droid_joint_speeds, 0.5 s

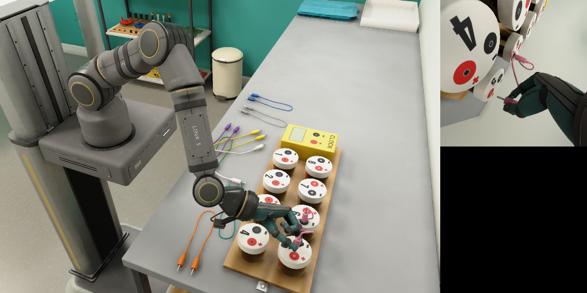R joints -2 51 -29 101 -41 -54 -33, 630 -141 116, 77 -45 -45, 50 87 0, 0, tips 12 30 104, 15 49 106, 5 37 53. Torso joints 581. Base. Camera 653 -598 730, -30 71 -63, 92 38 -1

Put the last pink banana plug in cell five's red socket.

[0.07, 0.05, 0.04, -0.01, 0.04, -0.14, 0.02, 1.00, 0.000, 0.000, 0.000, 0.000, 0.000, 0.000, 0.000, 0.000, 0.000, 0.000, 0.000, 0.000, 0.000]
